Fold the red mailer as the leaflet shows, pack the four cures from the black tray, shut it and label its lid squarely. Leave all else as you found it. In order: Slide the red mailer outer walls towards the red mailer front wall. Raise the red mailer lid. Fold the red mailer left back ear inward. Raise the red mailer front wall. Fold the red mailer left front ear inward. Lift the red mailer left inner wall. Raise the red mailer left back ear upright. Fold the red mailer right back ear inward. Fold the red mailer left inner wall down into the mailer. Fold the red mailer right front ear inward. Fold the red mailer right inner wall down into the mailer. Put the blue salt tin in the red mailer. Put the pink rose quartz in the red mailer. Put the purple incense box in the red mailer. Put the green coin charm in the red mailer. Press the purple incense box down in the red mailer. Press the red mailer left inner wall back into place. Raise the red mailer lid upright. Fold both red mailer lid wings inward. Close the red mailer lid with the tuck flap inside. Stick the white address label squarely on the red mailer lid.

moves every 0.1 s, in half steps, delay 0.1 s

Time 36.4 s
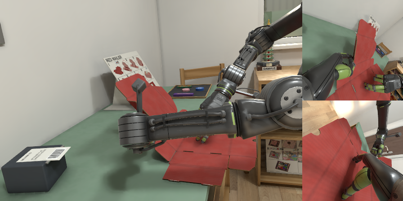C515 R540588455454588515458494409096t515484622i523605624m506606625r490540566l479538560e615521526 L504568425567535565573480435000t533421594i527393622m506460564r490462559l478463554e562539364

Rt512517505i504489503 L519500513488526517500t500501501i502501500
Rt512518505i505488503 L520498504486530522500
Rt512518505i504487503 L518498500486528522500i503503501
Rt512519505i504486503 L513496498491520513500i502503501
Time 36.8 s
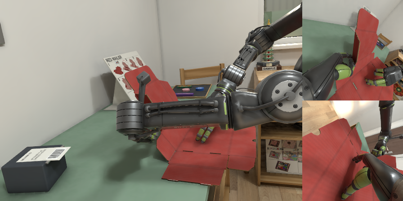C515 R540588455454588516458494410096t515485622i523605624m506606625r490540566l479538560e615521526 L507569426572550548563483425000t532422595i529391621m506460564r490462559l478463554e560536365

L507500501i502503501
Rt512520505
Rt512521505
Ri504485504 L504500505499504503500i500502501
